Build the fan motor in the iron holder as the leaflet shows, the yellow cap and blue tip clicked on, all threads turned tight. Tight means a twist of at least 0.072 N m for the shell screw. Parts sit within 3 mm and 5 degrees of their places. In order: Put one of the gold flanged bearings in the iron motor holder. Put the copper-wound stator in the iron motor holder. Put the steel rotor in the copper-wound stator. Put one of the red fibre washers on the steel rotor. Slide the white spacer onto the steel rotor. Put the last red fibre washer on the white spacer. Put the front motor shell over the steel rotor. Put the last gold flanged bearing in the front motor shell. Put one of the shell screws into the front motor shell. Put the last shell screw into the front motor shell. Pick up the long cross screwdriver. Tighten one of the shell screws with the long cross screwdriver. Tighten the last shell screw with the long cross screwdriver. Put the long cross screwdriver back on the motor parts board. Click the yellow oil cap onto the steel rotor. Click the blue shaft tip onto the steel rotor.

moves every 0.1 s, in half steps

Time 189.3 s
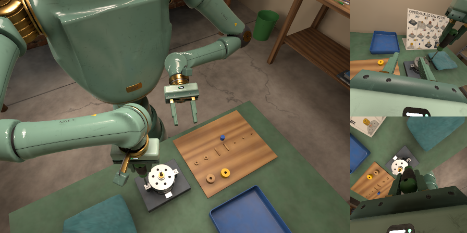C555 R476646309499600497401499487032e404584302 L509645346514533406401500485052e562626437

R500498500500380500500
R500498500500380500500
R500498500500382500500
R500498500500382500500
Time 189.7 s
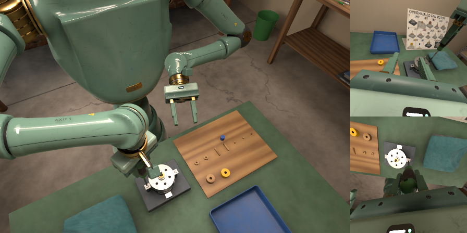C555 R475646309501600498446499416032e404578301 L509645346514533406401500485052e562626437

R499498502500380500500
R499498502500380500500
R500498500500380500500
R500498500500380500500
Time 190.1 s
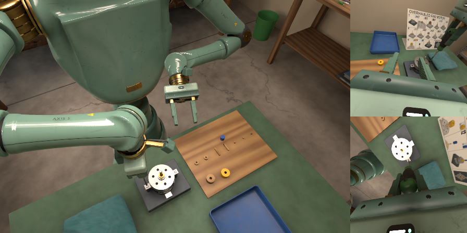C555 R475646309502600500520500402032e404573301 L509645346514533406401500485052e562626437

R500498500500380500500
R499498502500382500500
R499498502500382500500
R500498500499380502500
